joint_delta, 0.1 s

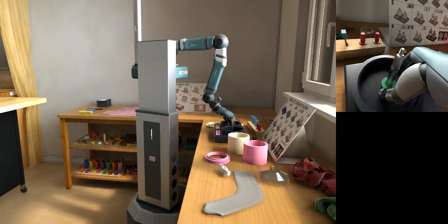R joints 78 77 120 -61 41, 178 -406 810, 43 -14 -89, -34 -94 -2, 19, tips 16 22 124, 16 67 125, 7 45 63. Torso joints 815. Base. Camera -1465 -986 1224, 82 54 -19, 55 -84 -1

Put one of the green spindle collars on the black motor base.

R500500500500500514t500491500i500512500m500498506 B500500500
